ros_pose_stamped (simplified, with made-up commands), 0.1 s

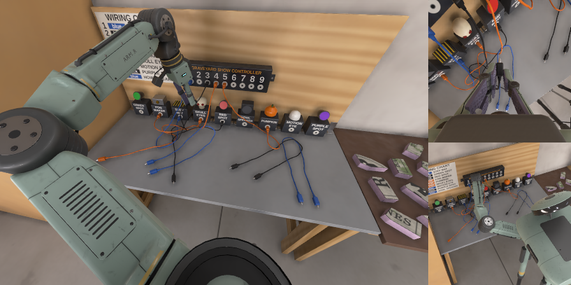R 751 208 223, 21 -19 -96, -65 -76 0, 13. Base. Head 11 46. Camera 235 16 548, 69 13 -71, 19 -98 0
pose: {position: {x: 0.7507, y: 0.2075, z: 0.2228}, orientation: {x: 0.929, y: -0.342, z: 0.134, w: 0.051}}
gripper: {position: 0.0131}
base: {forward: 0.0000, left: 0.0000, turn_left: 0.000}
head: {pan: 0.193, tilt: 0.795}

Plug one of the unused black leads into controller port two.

pose: {position: {x: 0.7783, y: 0.2107, z: 0.2339}, orientation: {x: 0.975, y: -0.168, z: 0.145, w: 0.023}}
gripper: {position: 0.0001}
base: {forward: 0.0001, left: 0.0000, turn_left: 0.000}
